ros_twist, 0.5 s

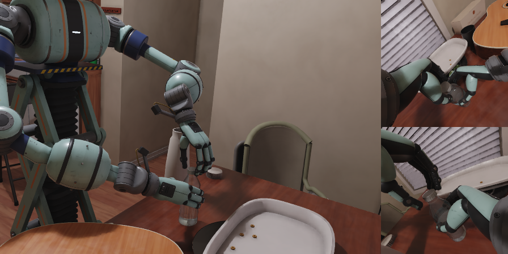R 600 10 839, -1 87 -49, 100 1 1, 48, tips 15 15 124, 20 77 125, 4 79 125, -13 77 122. L 596 9 917, 0 -1 -100, -96 27 0, 41, tips 15 -19 125, 21 -75 126, 4 -75 126, -12 -76 122. Camera 1022 -782 1306, -47 84 -28, 86 51 9

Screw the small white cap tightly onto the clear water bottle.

right_twist: {linear: {x: 0.000, y: 0.000, z: 0.000}, angular: {x: 0.00, y: 0.00, z: 0.00}}
right_gripper: {position: 0.033}
right_thumb: {thumb_x: 0.000, thumb_y: 0.000, thumb_z: 0.000}
right_index: {index_x: 0.000, index_y: 0.000, index_z: 0.000}
right_middle: {middle_x: 0.000, middle_y: 0.000, middle_z: 0.000}
right_ring: {ring_x: 0.000, ring_y: 0.000, ring_z: 0.000}
left_twist: {linear: {x: 0.007, y: 0.000, z: -0.001}, angular: {x: -0.01, y: 0.00, z: 1.86}}
left_gripper: {position: 0.042}
left_thumb: {thumb_x: 0.000, thumb_y: 0.000, thumb_z: 0.000}
left_index: {index_x: 0.000, index_y: 0.000, index_z: 0.000}
left_middle: {middle_x: 0.000, middle_y: 0.000, middle_z: 0.000}
left_ring: {ring_x: 0.000, ring_y: 0.000, ring_z: 0.000}
